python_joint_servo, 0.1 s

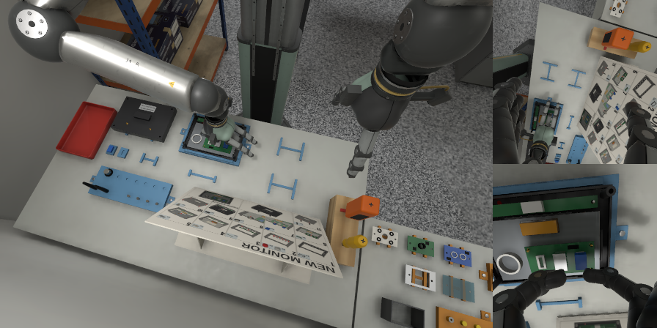R joints 67 17 -114 105 -66 -29 87, 331 -47 59, 0 0 -100, 1 100 0, 18, tips 0 -19 129, 23 103 129, 0 17 130, -23 103 129. L joints 129 55 -123 136 -75 15 -2, 382 262 371, -1 1 -100, 98 19 -1, 126, tips 0 76 145, 23 -74 147, 0 -74 147, -23 -74 147. Torso joints 924. Base. Camera 642 134 789, -33 -11 -94, -27 96 -2
right.servo_j([1.176, 0.291, -1.985, 1.841, -1.149, -0.503, 1.527])
right.gripper.move(0.018)
right.move_thumb(0.000, -0.019, 0.129)
right.move_index(0.023, 0.103, 0.129)
right.move_middle(0.000, 0.017, 0.130)
right.move_ring(-0.023, 0.103, 0.129)
left.servo_j([2.248, 0.962, -2.141, 2.380, -1.317, 0.264, -0.040])
left.gripper.move(0.126)
left.move_thumb(0.000, 0.076, 0.145)
left.move_index(0.023, -0.074, 0.147)
left.move_middle(0.000, -0.074, 0.147)
left.move_ring(-0.023, -0.074, 0.147)
torso.move(0.924)
base.move(0.000, 0.000, 0.000)

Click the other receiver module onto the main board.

right.servo_j([1.212, 0.394, -2.010, 1.891, -1.107, -0.491, 1.459])
left.servo_j([2.247, 0.959, -2.141, 2.380, -1.316, 0.263, -0.037])
